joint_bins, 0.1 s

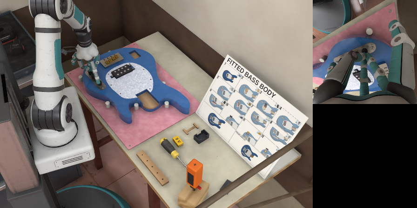R joints -65 26 115 0 39 39, 259 437 81, 0 0 -100, 90 44 0, 0, tips 0 -3 144, 87 -28 146, 5 4 150, -7 5 148, -93 -30 144. Torso joints 665. Base. Camera 119 -973 1354, 21 64 -74, 94 -33 -2

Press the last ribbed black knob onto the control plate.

128 128 128 128 128 128 0 128 125 130 130 128 127 130 131 130 126 130 130 128 128 128 128 128 128 128
